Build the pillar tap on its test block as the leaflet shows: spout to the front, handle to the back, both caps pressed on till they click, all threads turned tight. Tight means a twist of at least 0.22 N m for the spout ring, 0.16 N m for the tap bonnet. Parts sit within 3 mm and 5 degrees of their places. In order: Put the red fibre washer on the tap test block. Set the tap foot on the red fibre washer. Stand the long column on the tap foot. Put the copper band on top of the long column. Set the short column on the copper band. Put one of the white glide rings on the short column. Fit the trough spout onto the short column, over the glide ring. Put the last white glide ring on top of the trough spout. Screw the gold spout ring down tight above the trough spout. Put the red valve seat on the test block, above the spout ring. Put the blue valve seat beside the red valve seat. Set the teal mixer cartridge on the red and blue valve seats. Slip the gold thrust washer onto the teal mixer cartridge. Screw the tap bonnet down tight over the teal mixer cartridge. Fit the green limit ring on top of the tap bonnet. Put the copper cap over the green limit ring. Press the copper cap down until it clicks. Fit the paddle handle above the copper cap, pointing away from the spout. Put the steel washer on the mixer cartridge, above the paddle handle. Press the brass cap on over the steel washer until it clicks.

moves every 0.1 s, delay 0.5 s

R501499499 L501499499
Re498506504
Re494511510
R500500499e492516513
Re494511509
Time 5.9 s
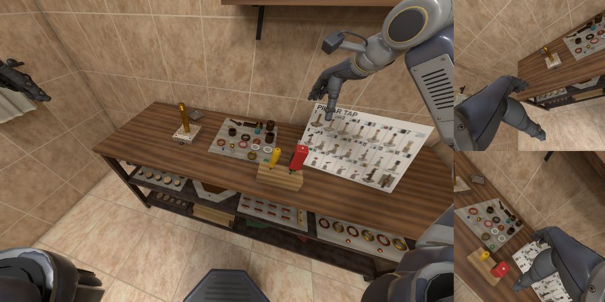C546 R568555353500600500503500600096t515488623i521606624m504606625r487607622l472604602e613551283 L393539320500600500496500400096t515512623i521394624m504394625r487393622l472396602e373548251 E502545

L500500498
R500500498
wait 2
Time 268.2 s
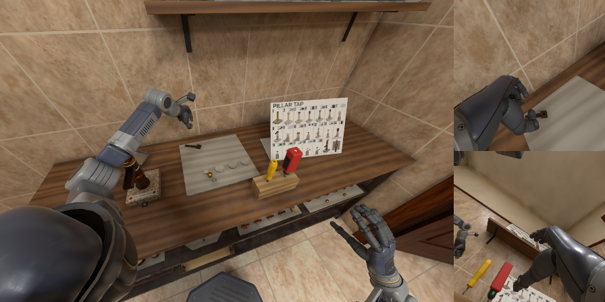C544 R582608293455493589494401489096t515488623i521606624m504606625r487607622l472604602e540635225 L457606408528595509513506401017t517475607i517431608m506456574r490460566l478461560e408585313 E518544

L501518502501481499500
L502518502501481499500
L502517502501482498500e514504507
L501517502501482498500
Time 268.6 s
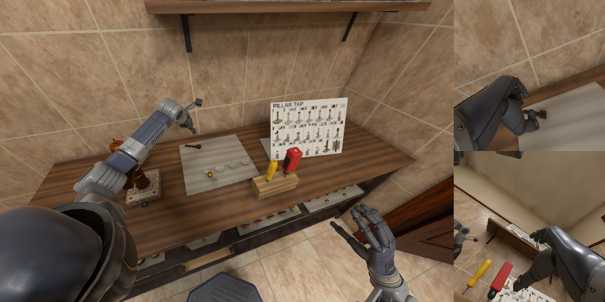C544 R582608293455493589494401489096t515488623i521606624m504606625r487607622l472604602e540635225 L458614410528594518540505409017t517475607i517431608m506456574r490460566l478461560e411590313 E518544

L501517502501481498500
L502518502501481498500
L502518503501482498500
L502517502500482498500
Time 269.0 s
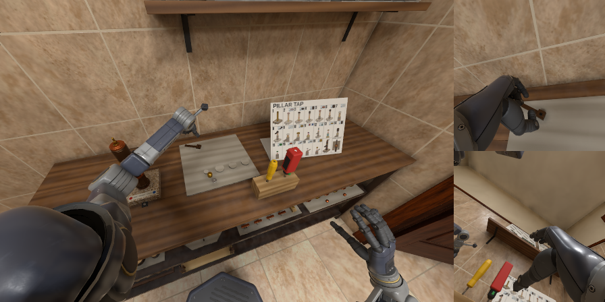C544 R582608293455493589494401489096t515488623i521606624m504606625r487607622l472604602e540635225 L458622411524593527564505424017t517475607i517431608m506456574r490460566l478461560e417594315 E518544

L501517502500482498500
L502517503501482498500
L502516503501483499500
L501512502501486499500
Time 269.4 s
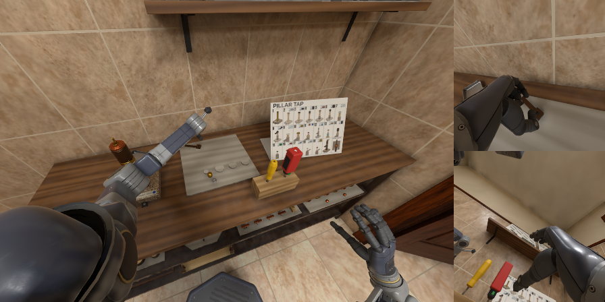C544 R582608293455493589494401489096t515488623i521606624m504606625r487607622l472604602e540635225 L458630413518592534583504445017t517475607i517431608m506456574r490460566l478461560e424596317 E518544

L500508500501490499500e514495506
L500504499e507496504
L500500499500499500500
hold
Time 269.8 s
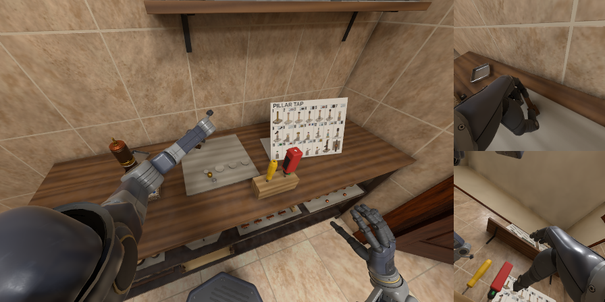C544 R582608293455493589494401489096t515488623i521606624m504606625r487607622l472604602e540635225 L458638415512592538594501467017t517475607i517431608m506456574r490460566l478461560e434597321 E518544

hold
L500505498
L500511497
L500514497500499500500
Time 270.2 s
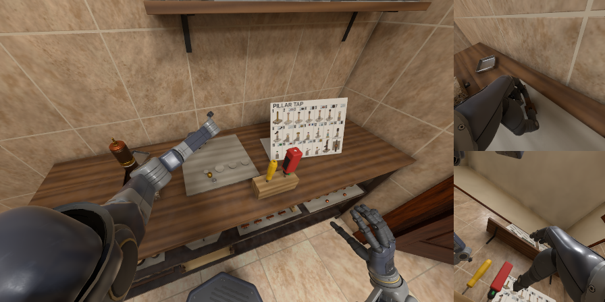C544 R582609293455493589494401489096t515488623i521606624m504606625r487607622l472604602e540635225 L458642416507591540598500482017t517475607i517431608m506456574r490460566l478461560e440596323 E518544

L500514498
L500512499500500500500
L499510499
L500506498
hold
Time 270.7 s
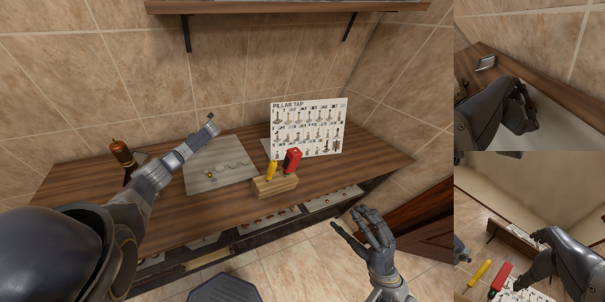C544 R582609293455493589494401489096t515488623i521606624m504606625r487607622l472604602e540635225 L458644415507591540598500482017t517475607i517431608m506456574r490460566l478461560e440597323 E518544

hold
Li499499501
Lt500496500i499503501
L500502498t501495500i500504501
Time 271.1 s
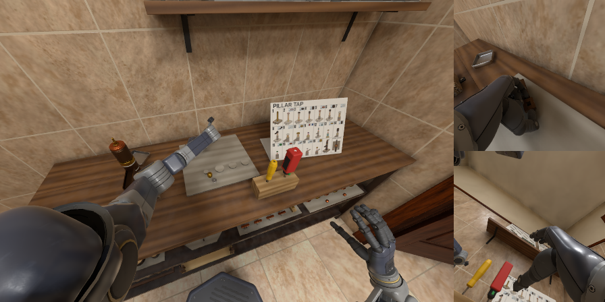C544 R582609293455493589494401489096t515488623i521606624m504606625r487607622l472604602e540635225 L458650415507591540598500483016t517475607i517432607m506456574r490460566l478461560e442598322 E518544

L500501498t500495500i500504501
Lt500501500i501504501
Lt500500499i500501500
Lt500496497i500504498m500500498r500500498l501500498
L501501499t501491496i501506497m500500497r500500497
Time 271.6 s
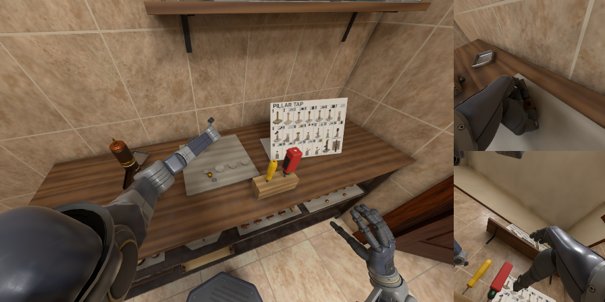C544 R582609293455493589494401489096t515488623i521606624m504606625r487607622l472604602e540635225 L458650415507591541598501482014t517474607i517433607m506456574r490460566l478461560e442598322 E518544

Lt500491497i501507497m500500497r500500497l501500497
Lt501491497i502509497m500500497r500500497
Li501509497m500500497r500500497l501500497
Lm500500497r500500497
Lm500500497r500500497l500499498
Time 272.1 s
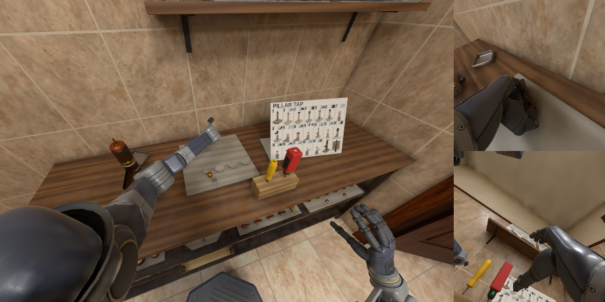C544 R582609293455493589494401489096t515488623i521606624m504606625r487607622l472604602e540635225 L458650415507591540598500482012t517473606i518436607m506456573r490460565l479461559e442598322 E518544

Lt501491496m500500497r500499497l500500498
L500498499
L500490499m500500497r500499498l500499498
L500478499
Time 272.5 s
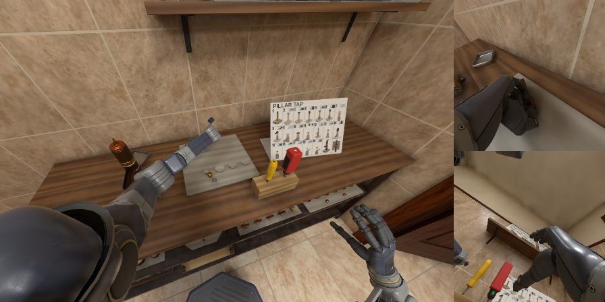C544 R582609293455493589494401489096t515488623i521606624m504606625r487607622l472604602e540635225 L458650415507591540598500482011t518472607i518435607m506456569r490460561l479461555e442598322 E518544

L500463497500502500500t500494498i501507497m500499498r499499498
L499453493500504500500t500497499i501505498l500499499
L499453489500507500500t500496498m500499499r500499499e479492499
L498457485500510500500t500495498i501507497r500499499l500499499e475494496
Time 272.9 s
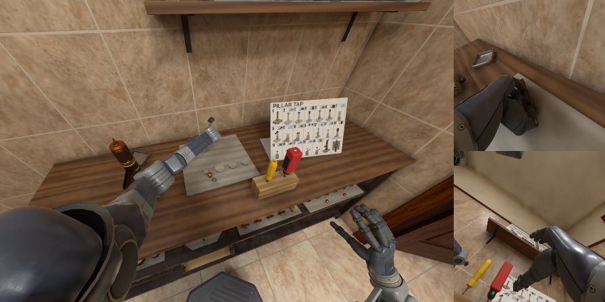C544 R582609293455493589494401489096t515488623i521606624m504606625r487607622l472604602e540635225 L459649415507591540598500482011t518472607i518435608m506456566r490459558l479461553e442598322 E518544

L497461481500514500500t500494497e472497492
L497465477500516500500t500493497i502508496
L497469476500517500500t500492497i502509496
L498470476500518500500t500491496i502510495
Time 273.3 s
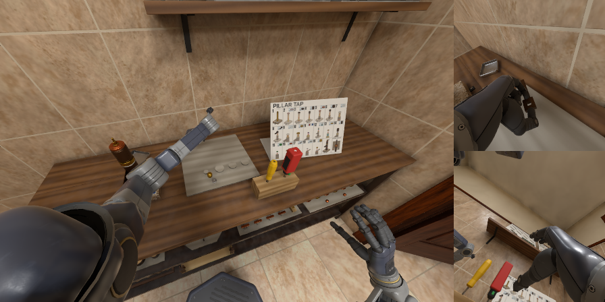C544 R582608293455493589494401489096t515488623i521606624m504606625r487607622l472604602e540635225 L459633413509591540598500478012t518472607i517435608m506455563r490458556l478459551e438596322 E518544

L498471476500518500500
L498471475499518500500e477495488
L497471475499518500500e477493488
L497470476500518500500e481494489
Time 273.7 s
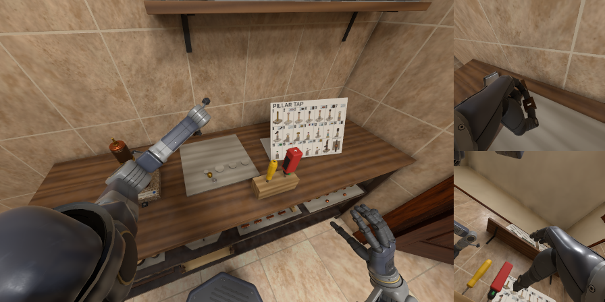C544 R582608293455493589494401489096t515488623i521606624m504606625r487607622l472604602e540635225 L458617405517591537591500458012t518472607i518435608m506455563r490457556l478458551e425595319 E518544

L498471476500518500500e482494489
L498471476500518500500
L498471476500518500500
L498470476499517500500
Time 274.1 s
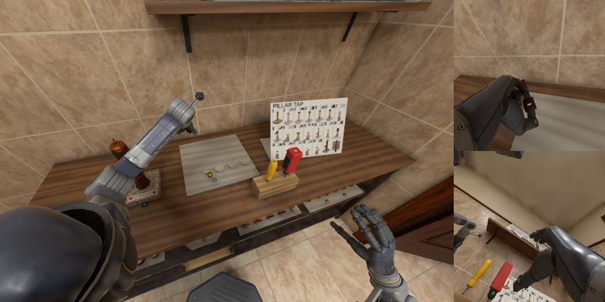C544 R582609293455493589494401489096t515488623i521606624m504606625r487607622l472604602e540635225 L457604394526591531576500434012t517472607i518435608m506455563r490457556l478458551e415595313 E518544

L497470476499517500500
L498471476500518499500
L498472477500518499500e490489495
L498473478500517500500e490486496
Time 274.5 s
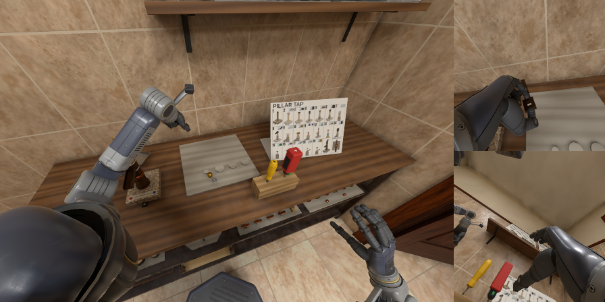C544 R582609293455493589494401489096t515488623i521606624m504606625r487607622l472604602e540635225 L456591383534591523555501416012t517472607i518435608m506455563r490457556l478458551e406592308 E518544

L499478482500513500500
L500485488500508500500
L500492494500504500500
hold
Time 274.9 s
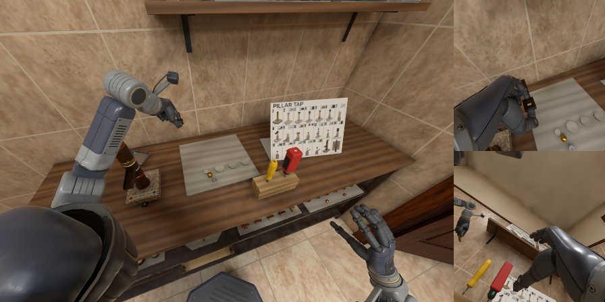C544 R582609293455493589494401489096t515488623i521606624m504606625r487607622l472604602e540635225 L455579373539591512530500405012t517472607i518435608m506455563r490457556l478458551e401588305 E518544

hold
hold
B498503505
B494511519
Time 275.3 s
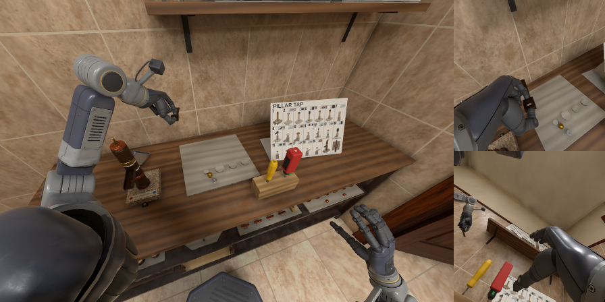C544 R582609293455493589494401489096t515488623i521606624m504606625r487607622l472604602e541635225 L455571366540591506514500401012t517472607i518435608m506455563r490457556l478458551e398584304 E518544

B488522537
L494499498500500499500 B483529549
L492500498 B481532553
B483529548
B488520535
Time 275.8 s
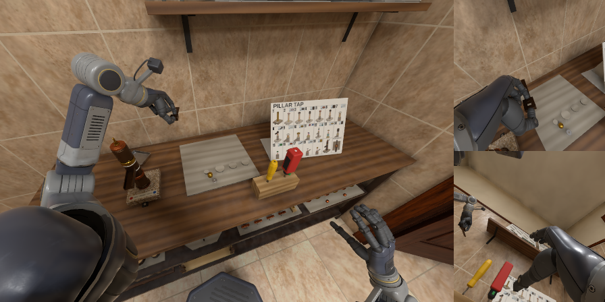C544 R582609293455493589495401489096t515488623i521606624m504606625r487607622l472604602e540635225 L454571366540592505513500401012t517472607i518435608m506455563r490457556l478458551e398584304 E518544

B495509516
hold
hold
hold
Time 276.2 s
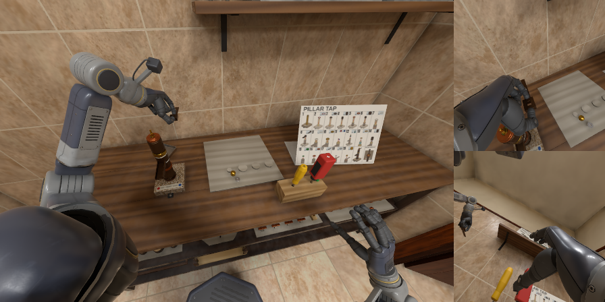C544 R582609293455493589494401489096t515488623i521606624m504606625r487607622l472604602e538634225 L454571365540591505513500401012t517472607i518435608m506455563r490457556l478458551e394584301 E518544

hold
Lt501492497
hold
hold
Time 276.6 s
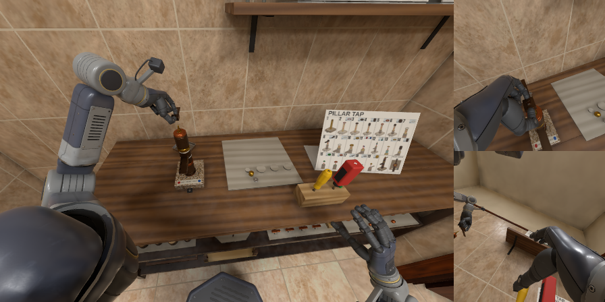C544 R583609293455493589494401489096t515488623i521606624m504606625r487607622l472604602e542635225 L456571366541591505513500401012t517472607i518435608m506455563r490457556l478458551e400584305 E518544

hold
hold
L499503498
L499508497
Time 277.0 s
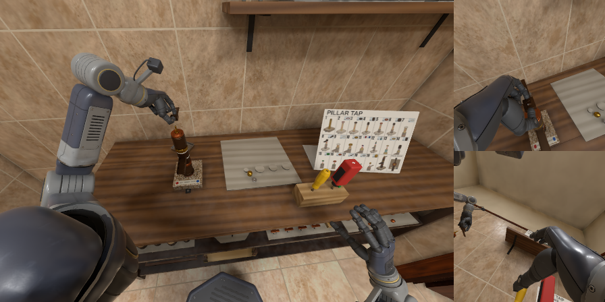C544 R582609293455493589494401489096t515488623i521606624m504606625r487607622l472604602e541635225 L455571366541591505513500401012t518472607i518435608m506455563r490457556l478458551e399584304 E518544

L499509497
L499508497
hold
hold
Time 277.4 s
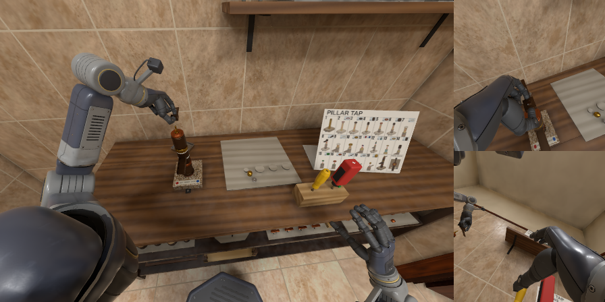C544 R582609293455493589494401489096t515488623i521606624m504606625r487607622l472604602e540635225 L455571366540591505513500401012t518472607i518435608m506455563r490457556l478458551e398584304 E518544

L501499499
hold
hold
L500501498502500500500
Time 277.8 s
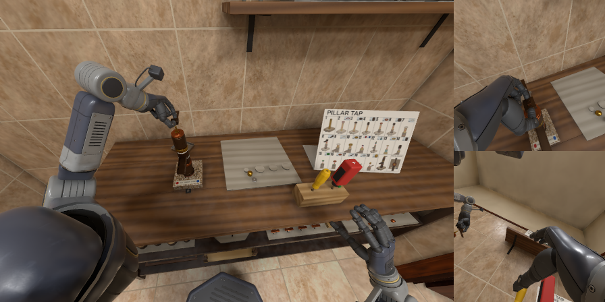C544 R582609293455493589494401489096t515488623i521606624m504606625r487607622l472604602e541635225 L454575365540591505513500401012t518472607i518435608m506455563r490457556l478458551e398587302 E518544

L499503498504501499500
L499505498502501500500
L500507499498500502500
L501508500495500504500
L502507500494500505500
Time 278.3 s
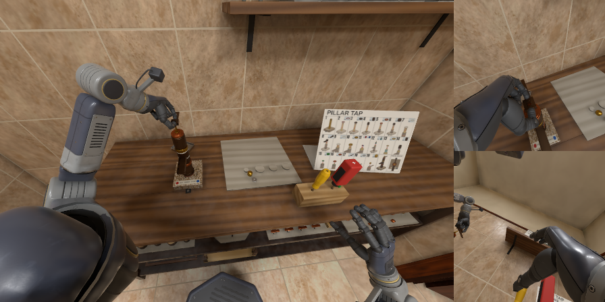C544 R582609293455493589494401489096t515488623i521606624m504606625r487607622l472604602e540635225 L454575365540591506513500401012t518472607i518435608m506455563r490457556l478458551e398588302 E518544

L501505500
L501504499499500501500
L500502498
L499500497
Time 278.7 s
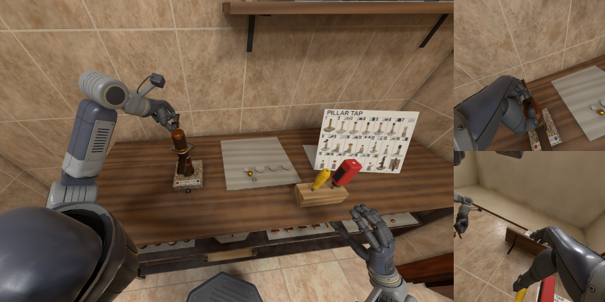C544 R582609293455493589494401489096t515488623i521606624m504606625r487607622l472604602e541635225 L454578365539592505512500401012t518472607i518435608m506455563r490457556l478458551e399590301 E518544

L499500497
L499500497
L499500497502500499500
L499500497505500497500
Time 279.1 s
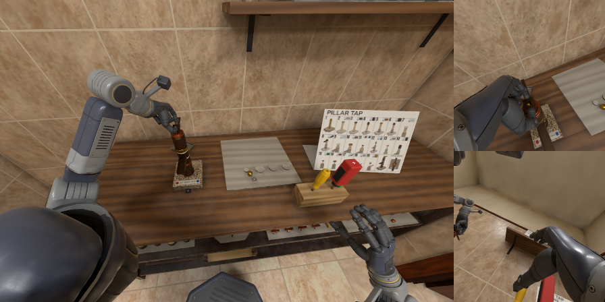C544 R582609293455493589494401489096t515488623i521606624m504606625r487607622l472604602e540635225 L454581365536593501512496401012t518472607i518435608m506455563r490457556l478458551e399589302 E518544

L500499498506500496500
L500500499505500496500
L501501499503500497500
L501503500
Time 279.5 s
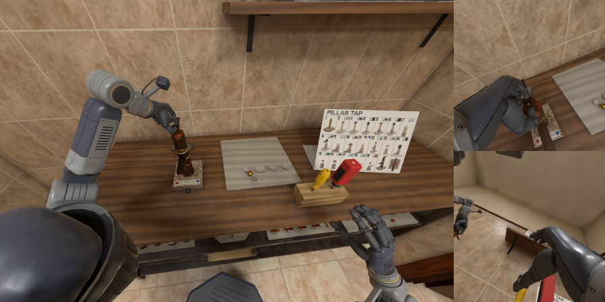C544 R582609293455493589494401489096t515488623i521606624m504606625r487607622l472604602e540635225 L453581365536593501512496401012t518472607i518435608m506455563r490457556l478458551e399589302 E518544

L501504500501501500500e499502497
L501504499501503500500
L500501498500502500500
hold
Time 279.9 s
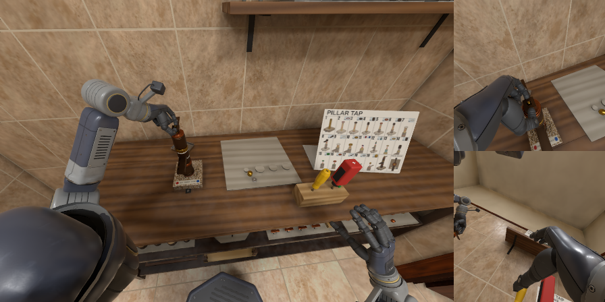C544 R582609293455493589494401489096t515488623i521606624m504606625r487607622l472604602e541635225 L453582365541591508512503401012t518472607i518436608m506455563r490457556l478458551e399594298 E518544

hold
L501499499
Lt500494498i501508496
Lt500498499i500503499
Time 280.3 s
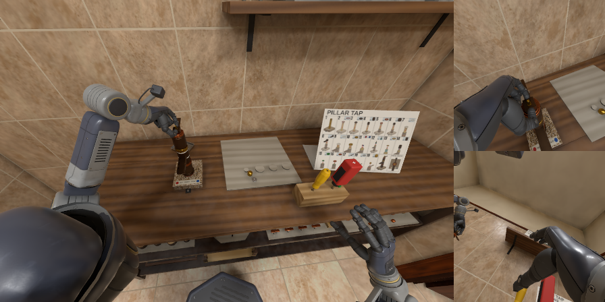C544 R582608293455493589494401489096t515488623i521606624m504606625r487607622l472604602e541635225 L454583365542591508510504401012t518472607i518436608m506455563r490457556l478458551e399596296 E518544

L500498499t500501500i500499500
Lt500502500i500498500
L501498498t500504501i500497500
L501498498t500503500
L501496499t500501499i500498500m500501503r500501502l500501502
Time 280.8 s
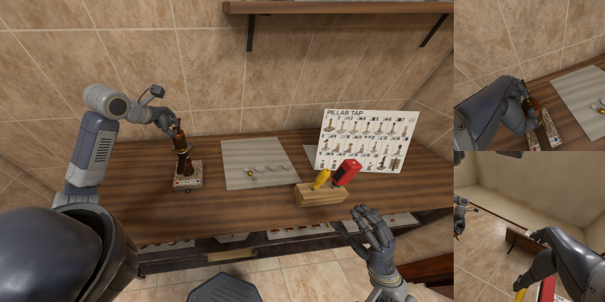C544 R582608293455493589494401489096t515488623i521606624m504606625r487607622l472604602e540635225 L454583365542591507510503401012t518472607i518436607m506455563r490457556l478458551e399596296 E518544

L505491499500501501500t499499499m500501506r500501504l500501503
L512487498500503502500r500502507l501503504
L529492496501507505500m500500506l501501505
L544501494502510507500m500500506r500500503e511488521
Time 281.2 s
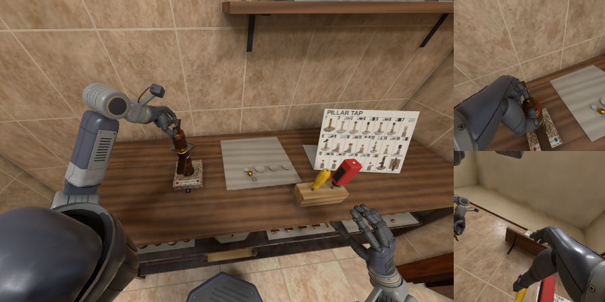C544 R582608293455493589494401489096t515488623i521606624m504606625r487607622l472604602e540635225 L454583365542591507510504401015t518474607i518433608m506455563r490457556l478458551e399596297 E518544

L551506494501512508500r500500502l500500503e515487524
L552507494501513508500r500500502e519488526
L550511494502512508500m500500501r500500502l500500502e522492524
L548515493502511507500r500500502e523495521
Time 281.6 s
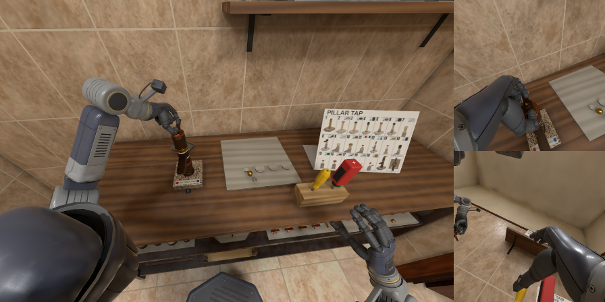C544 R582608293455493589494401489096t515488623i521606624m504606625r487607622l472604602e541635225 L456580365541591506508504400016t518475607i518432608m506456568r490459560l478460554e399593300 E518544

L543519494501510506500e520500516
L537523495501509506500e519503512
L532527495501508505500e517507508
L529529496501507504500e515510505
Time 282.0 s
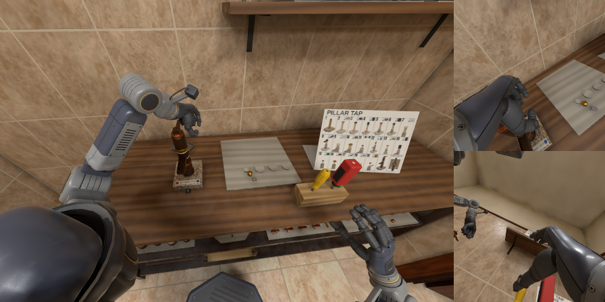C544 R582609293455493589494401489096t515488623i521606624m504606625r487607622l472604602e540635225 L477582363530595502490505401016t517475607i518432608m506456574r490460564l478461558e406587310 E518544

L526531496501507504500e514511503
L524533496501506504500e513512501
L523533496501506503500e513513500
L524533496501506503500e514511501
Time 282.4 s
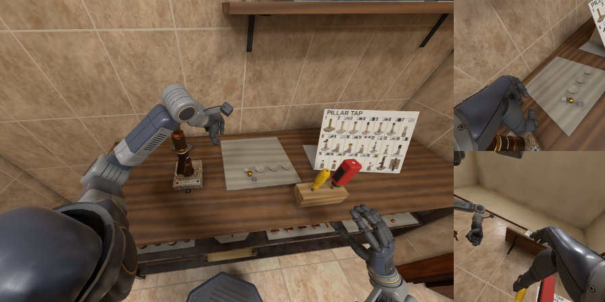C544 R582609293455493589494401489096t515488623i521606624m504606625r487607622l472604602e540635225 L495591361520598500473505404016t517475607i518432608m506456574r490460566l478460559e415586318 E518544

L524533496501505503500e515510502
L524533497501505504500e516509502
L524534497501506504500e517509501
L523533496501506503500e517509501
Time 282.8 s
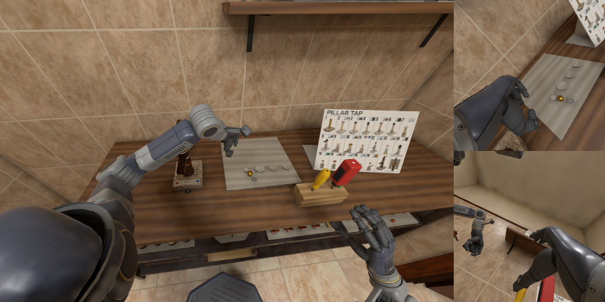C544 R582609293455493589494401489096t515488623i521606624m504606625r487607622l472604602e540635225 L507605359513599499463504407016t517475607i518432608m506456574r490460566l478460559e422591319 E518544

L523533496501506503500e517508501
L523532497501506503500e519507501
L519526497501504503500e516506501
L513519497501503502500e512504501
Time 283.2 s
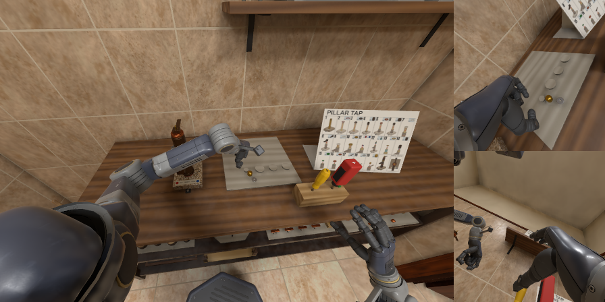C544 R582609293455493589494401489096t515488623i521606624m504606625r487607622l472604602e540635225 L518620358507600499455503411016t517475607i518432608m506456574r490460566l478460559e428595320 E518544

L506509498
L501502499
hold
hold
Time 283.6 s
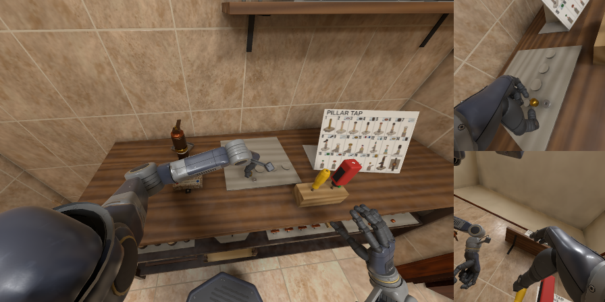C544 R582609293455493589494401489096t515488623i521606624m504606625r487607622l472604602e540635225 L528635357502600500447501415016t517475607i518432608m506456574r490460566l478460559e436599321 E518544

hold
hold
hold
L499499500
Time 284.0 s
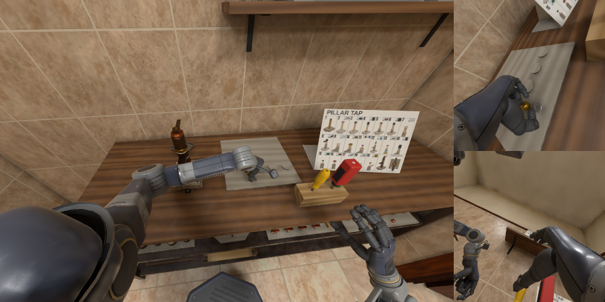C544 R582609293455493589494401489096t515488623i521606624m504606625r487607622l472604602e540635225 L531640356500600500444500417016t517475607i518432608m506456574r490460566l478460559e439600321 E518544

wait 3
L499508498
L499517498499501500500
L499520498
L499517499
L500510499
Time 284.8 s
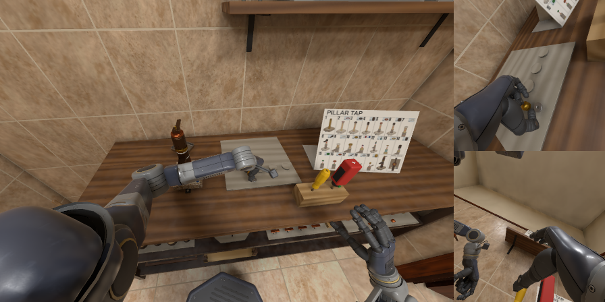C544 R582609293455493589494401489096t515488623i521606624m504606625r487607622l472604602e540635225 L531640357500600500444500417016t517475607i518432608m506456574r490460566l478460559e439600321 E518544

hold
hold
hold
Lt500495500i500505500
